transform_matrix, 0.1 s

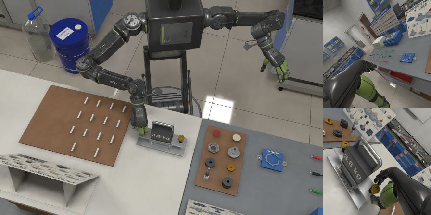R 520 -216 99, 0 0 -100, 100 0 0, 36, tips 15 22 124, 24 72 125, 6 72 125, -10 40 66, -22 39 60. L 400 421 270, 22 13 -97, -83 -49 -26, 96, tips 15 12 123, 21 -106 124, 4 -106 125, -13 -107 122, -28 -104 102. Base. Camera 1348 -259 1510, -55 9 -83, 13 99 2
right matrix: -0.003 1.000 -0.002 0.520 1.000 0.003 0.003 -0.216 0.003 -0.002 -1.000 0.099; gripper: 0.036; thumb: 0.015 0.022 0.124; index: 0.024 0.072 0.125; middle: 0.006 0.072 0.125; ring: -0.010 0.040 0.066; little: -0.022 0.039 0.060
left matrix: 0.509 -0.832 0.220 0.400 -0.860 -0.492 0.131 0.421 -0.001 -0.256 -0.967 0.270; gripper: 0.096; thumb: 0.015 0.012 0.123; index: 0.021 -0.106 0.124; middle: 0.004 -0.106 0.125; ring: -0.013 -0.107 0.122; little: -0.028 -0.104 0.102
base: 0.000 0.000 0.000

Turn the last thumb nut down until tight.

right matrix: -0.006 1.000 0.001 0.521 1.000 0.006 0.001 -0.215 0.001 0.001 -1.000 0.099; thumb: 0.015 0.021 0.125; index: 0.024 0.073 0.125; ring: -0.010 0.040 0.065; little: -0.022 0.040 0.059
left matrix: 0.509 -0.832 0.220 0.400 -0.860 -0.492 0.131 0.421 -0.001 -0.257 -0.967 0.270
